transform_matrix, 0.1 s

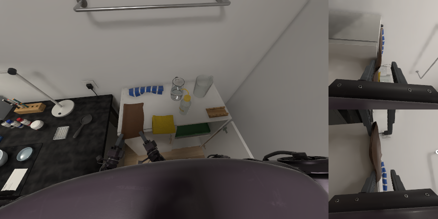R 381 108 366, 88 47 3, -3 0 100, 36. L 377 227 366, 95 -32 3, -4 0 100, 40. Base. Camera 122 -6 1040, 54 -6 -84, -11 -99 0
right matrix: -0.467 -0.033 0.884 0.381 0.884 0.002 0.467 0.108 -0.017 0.999 0.029 0.366; gripper: 0.036
left matrix: 0.317 -0.037 0.948 0.377 0.948 -0.003 -0.318 0.227 0.015 0.999 0.034 0.366; gripper: 0.040
base: 0.000 0.000 0.000

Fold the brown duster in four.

right matrix: -0.466 -0.032 0.884 0.380 0.884 0.002 0.467 0.108 -0.016 0.999 0.027 0.361; gripper: 0.029
left matrix: 0.318 -0.037 0.948 0.378 0.948 -0.003 -0.318 0.227 0.015 0.999 0.034 0.360; gripper: 0.033
